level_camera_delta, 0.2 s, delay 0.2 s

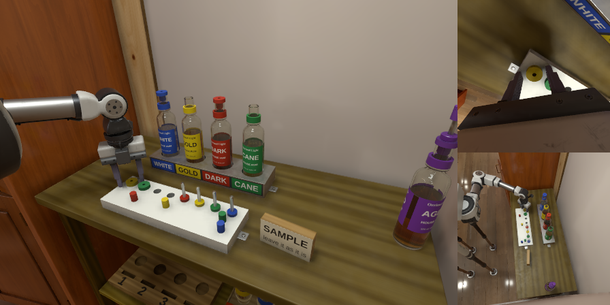R -291 415 614, 0 100 1, 95 0 33, 47. Base. Camera 457, -2 48 88, 100 4 0

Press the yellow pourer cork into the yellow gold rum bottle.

R500499500500500501460 B500500500
